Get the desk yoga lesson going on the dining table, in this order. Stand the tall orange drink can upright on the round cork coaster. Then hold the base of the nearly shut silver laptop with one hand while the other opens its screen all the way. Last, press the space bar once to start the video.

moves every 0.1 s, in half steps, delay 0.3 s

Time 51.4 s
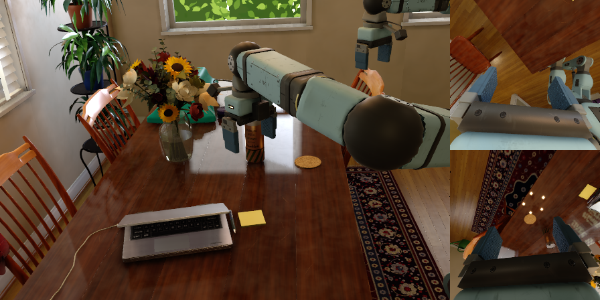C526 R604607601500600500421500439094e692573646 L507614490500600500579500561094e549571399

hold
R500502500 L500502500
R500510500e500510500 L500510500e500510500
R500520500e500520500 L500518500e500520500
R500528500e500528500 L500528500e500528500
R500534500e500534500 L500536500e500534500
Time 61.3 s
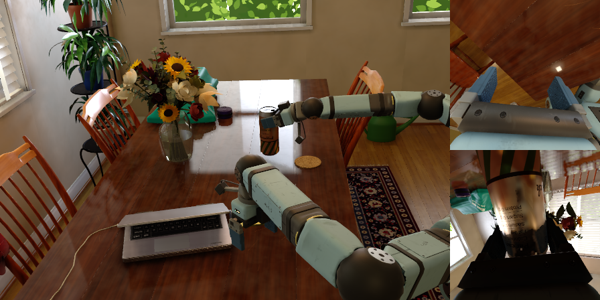C526 R533671662414533539459501409069e673655640 L507677490500600500579500561094e549634399

R591504483
R574510485500502500500
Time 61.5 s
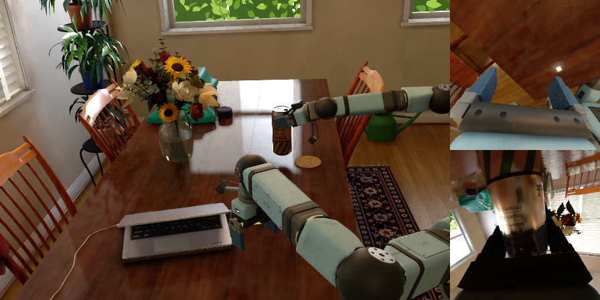C526 R545671659415533541456501410069e684654647 L507677490500600500579500561094e549634399

R550512490
R527510493
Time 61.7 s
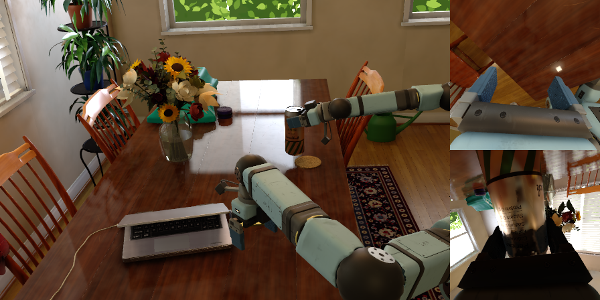C526 R555672657416533543455500411069e693655651 L507677490500600500579500561094e549634399

R512506498
hold
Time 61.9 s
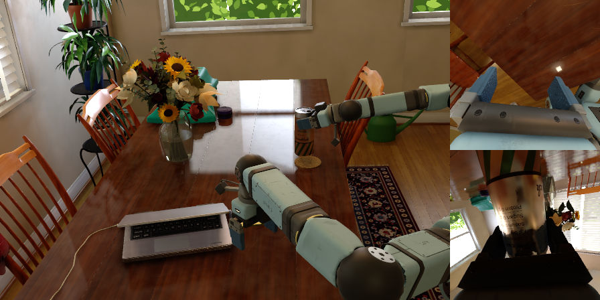C526 R561673656416533543455501411069e699656653 L507677490500600500579500561094e549634399

hold
R500498498
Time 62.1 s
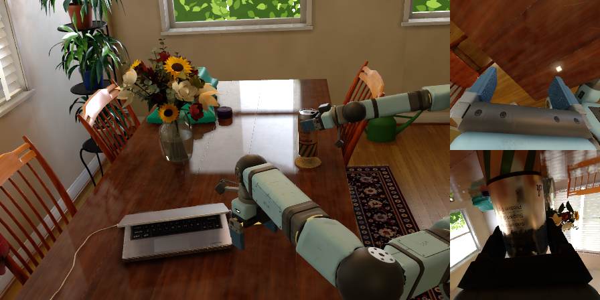C526 R563674656416533543454500411069e700656654 L507677490500600500579500561094e549634399

hold
hold
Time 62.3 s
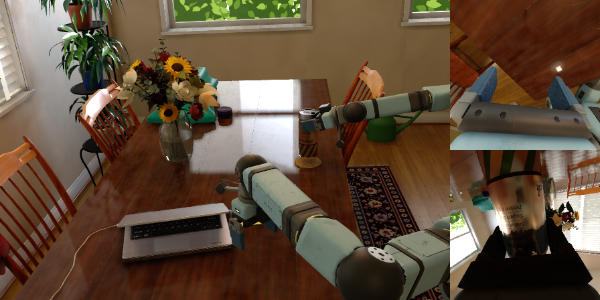C526 R563674656416533543455500411069e700656654 L507677490500600500579500561094e549634399

R500504498
R498512498500500502500
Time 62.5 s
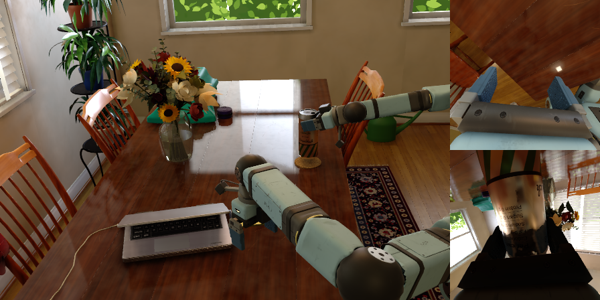C526 R563674656416533543455500411069e700656654 L507677490500600500579500561094e549634399

R498518498
R499518496500502502500
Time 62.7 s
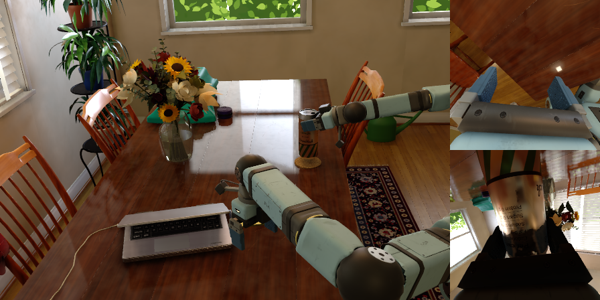C526 R563675655416533543455500411069e700657654 L507677490500600500579500561094e549634399

R500512496
R500508498500500500525
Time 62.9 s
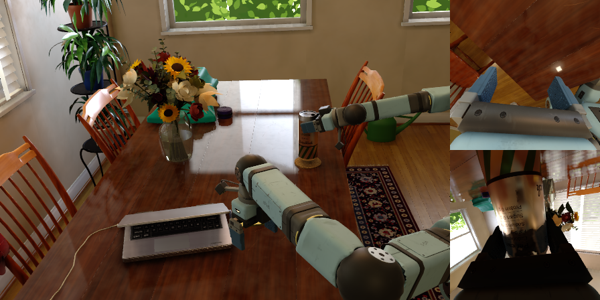C526 R562677655416533543455500411069e700659654 L507677490500600500579500561094e549634399

hold
hold
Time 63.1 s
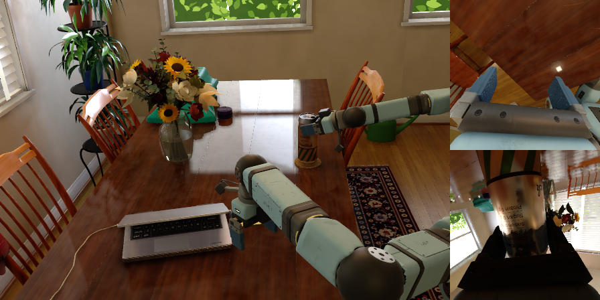C526 R562679655416532544454500411069e699660654 L507677490500600500579500561094e549634399

hold
hold
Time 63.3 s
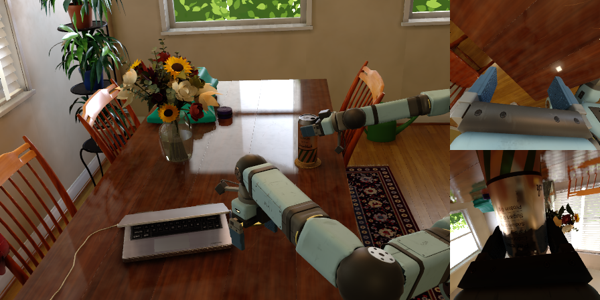C526 R562679655416532544454500411090e699660654 L507677490500600500579500561094e549634399

hold
R513496496 L498500502502498500460
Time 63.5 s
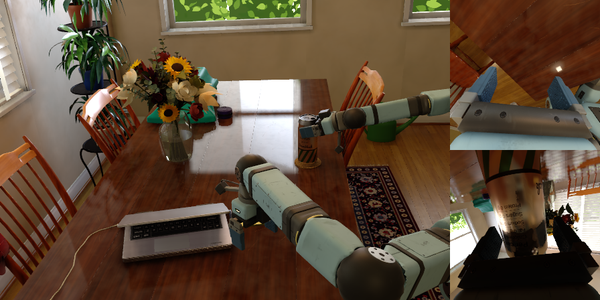C526 R562679655416532543454500411094e699660654 L507677490500600500579500561094e549634399

R528490487 L496500503504496499460
R547480476 L491500507506494497460
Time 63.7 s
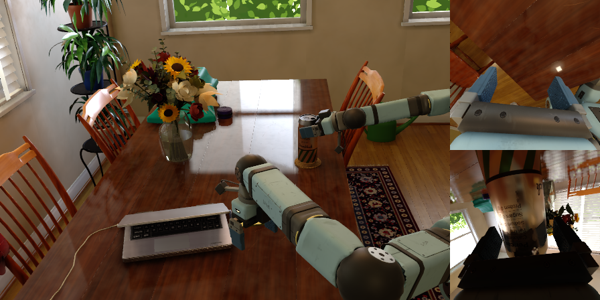C526 R562679655416532543454500411094e699660654 L507677490500600500579500561094e549634399

R563474465 L487502510509492495462
R565476460496498500500 L484504514513490496500
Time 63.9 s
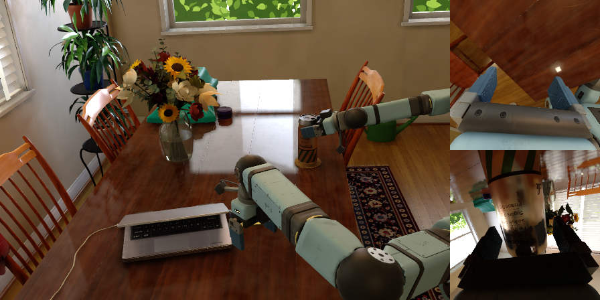C526 R566678654416532543454500411094e702660655 L507677490501600502578499562084e549635399

R556480455488498497500 L480504516515488494500
R528490451471494492500 L476506517517486492500
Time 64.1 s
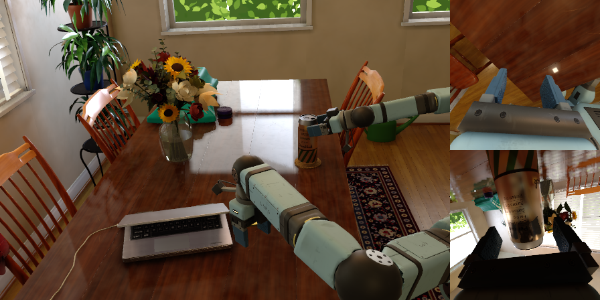C526 R573675650416532543454500411094e708658656 L505678492502600505576495565054e548636399

R499502445453490488500 L473508521519484492500
R477510441441488487500 L473508523521482493500
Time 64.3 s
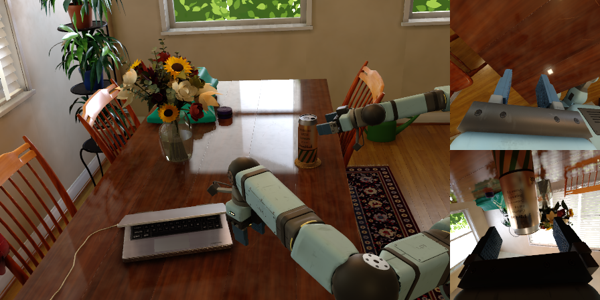C526 R579672645416535541455496411094e713656657 L503678493504599511573490568046e546639399

R465512437434488484500 L471506521521482493500
R462512437432486483500 L471504521519484492500
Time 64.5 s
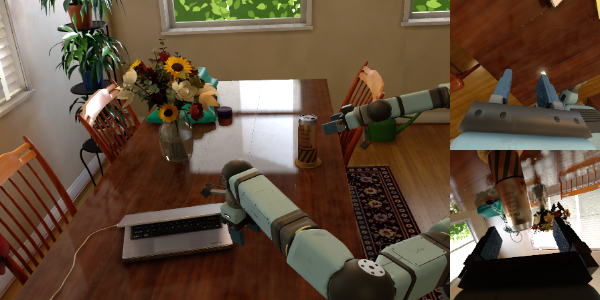C526 R579673639416545531458483411094e713655657 L500679496506598518568482571046e545642400

R462512437431486485500 L473504521519484492500
R462512437431486485500 L473506523521482493500
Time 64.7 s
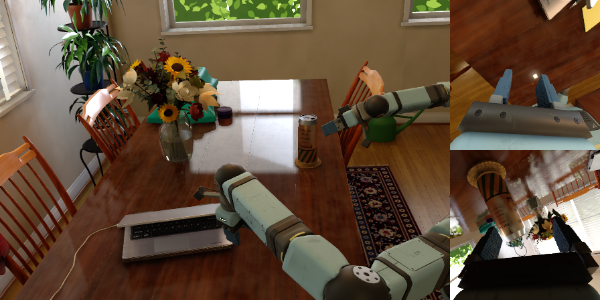C526 R576674632418556515460463416094e708655656 L497679498508596527562474574046e544645400

R464510435434486484500 L471504521521482493500
R463508437434486484500 L471504521521484493500
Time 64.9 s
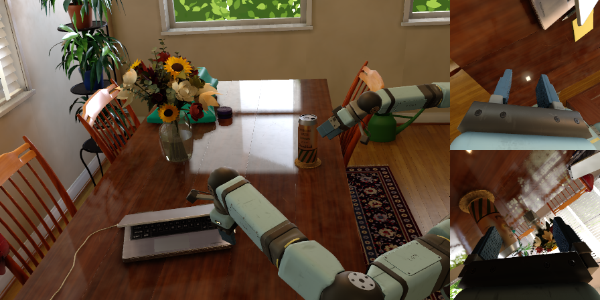C526 R571675625421562495461444427094e703658655 L494680500509594534557467575046e542648400

R463506437431486485500 L471504521519484492500
R462506437431488485500 L471504521519482492500
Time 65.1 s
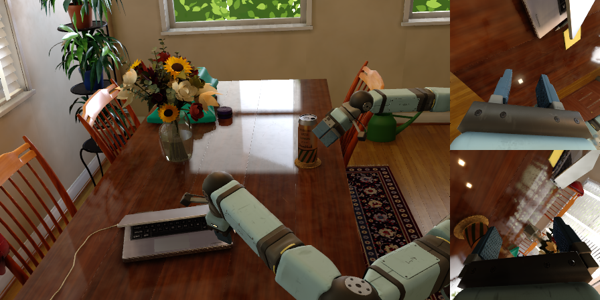C526 R567676617426563474460429441094e697664654 L491680503509590542550459576046e541651400

R460508437434492484500 L473504523521482493500
R458512432436502480500e446554467 L471504521521484493500
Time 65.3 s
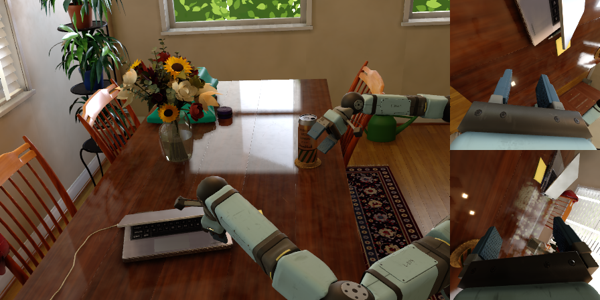C526 R563677610432557455458419460094e690672651 L487681505509586550544452576046e540653401

R452516430439512474500e450542466 L471504521521484493500
R449522427441518471500e450532466 L469504520521482493500
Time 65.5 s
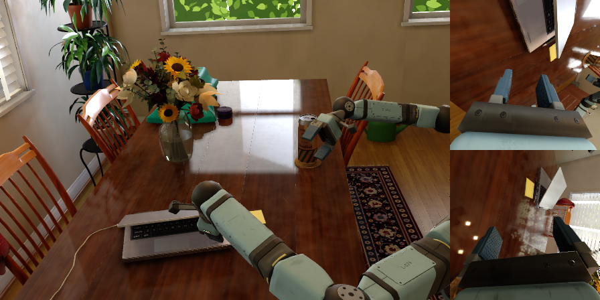C526 R559677603437548439454414480094e683680648 L484681508508582557537445575046e540655401

R447526427444522467500 L471504519519482492500
R445528427446524465500 L471504521519482492500
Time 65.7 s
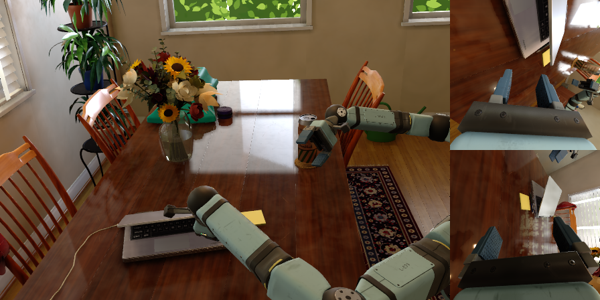C526 R553679595439538431444417503094e678684644 L481682510506577564531438572046e539657402

R445524427444526465500 L469502520521482493500
R444526429444526465500 L469504518521484493500
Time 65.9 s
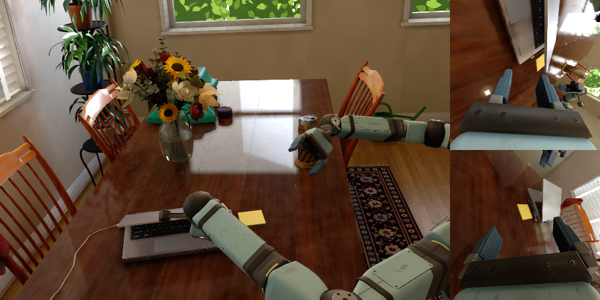C526 R547682587438531428435428525094e672687640 L478682512504572570524431569046e538659402

R444526429446524467500 L471502519519484492500
R444526429446524467500 L471502521519482490500
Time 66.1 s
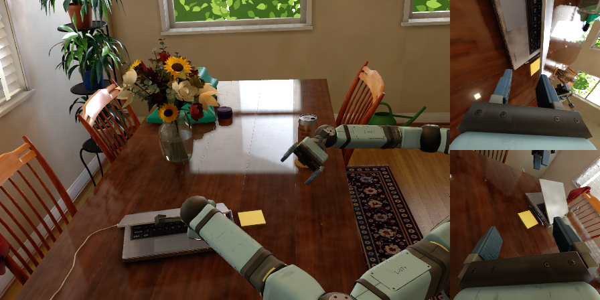C526 R541685579435524428430446546094e667689635 L474683514501566575517425565046e538661403

R444528429444526465500 L471504519521482493500
R446528433446524467500 L472504517519484494500
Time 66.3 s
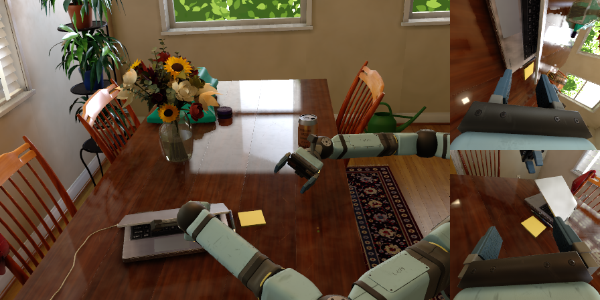C526 R535688571431518430429467562094e662692630 L471683517498560580510420560046e537663404

R448526435449522470500 L474502515517486494500
R451526441453522470500 L480502514515488494500
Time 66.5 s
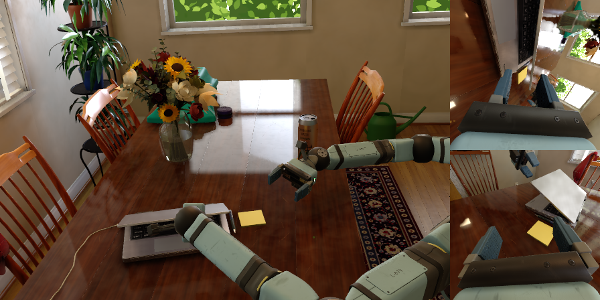C526 R528691563426513433432492573094e657693625 L468683519495553584504416553046e536665404

R458524448459520473500 L485500510511492495500
R470518462470514480500 L489500507506494497500
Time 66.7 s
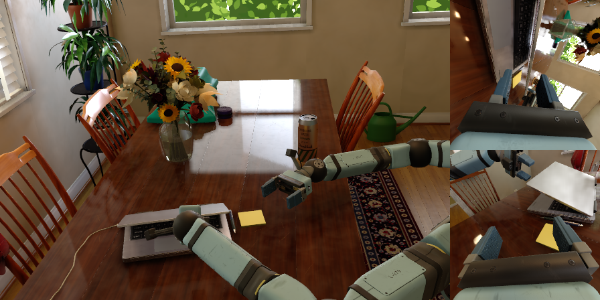C526 R522694555423509437439515578094e652694619 L465684521491548587499412548046e535667405

R483510478483510488500 L494500503504496499500
R493504491493506495500 L498498502
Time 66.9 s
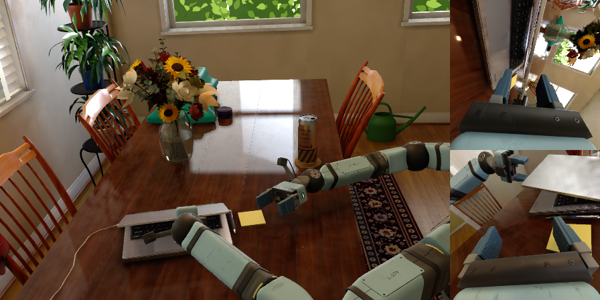C526 R517696549419507442448535578094e648693613 L463684522489544589495410544046e535668406

hold
hold
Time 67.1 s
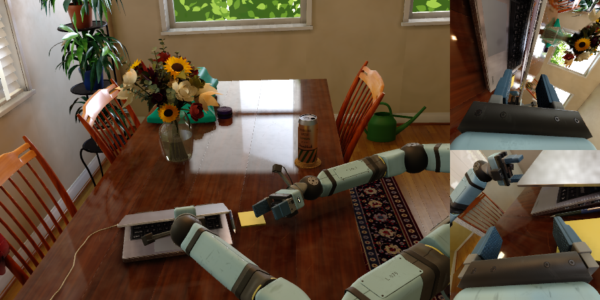C526 R515698546417508445453543577094e646692611 L462684522488543590494410542046e534669406

hold
L496506514
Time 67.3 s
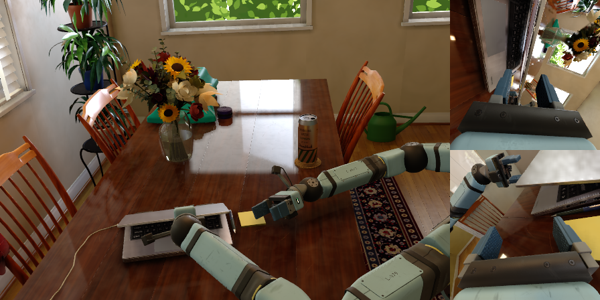C526 R515698546417507445454544577094e646692611 L462684522488543590494410542046e534669406

R500500500 L492514531
R498502500 L491520541
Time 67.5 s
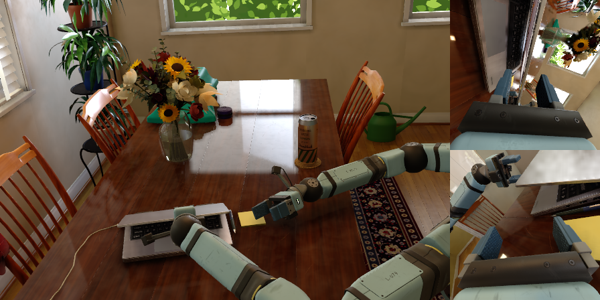C526 R515698546417507445453544577094e646692611 L462684522488543590494410542046e534669406

L493520543
L495516540
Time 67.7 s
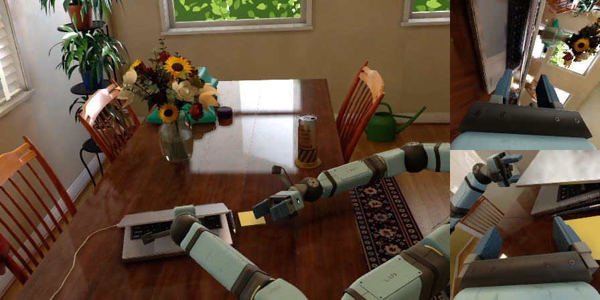C526 R515698546417507445453544577094e646692611 L461685526488543590494410542046e532674409

R500500500 L496514530
L498506514
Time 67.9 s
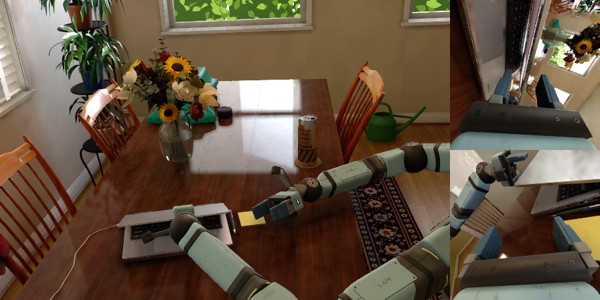C526 R515698546417507445453544577094e646692610 L460687530488543590494410542046e530680413

hold
L500498500
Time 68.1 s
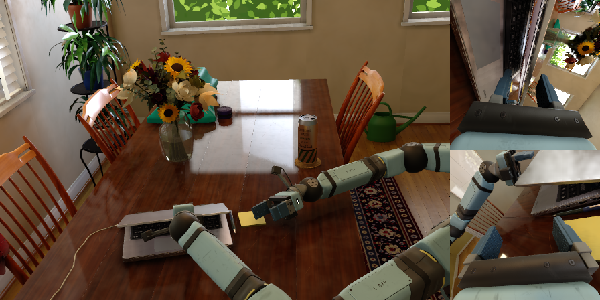C526 R515698546417507445453544577094e646692611 L460689534488543590494410542046e529684416

L500500500502500500460
L500500500500500500460
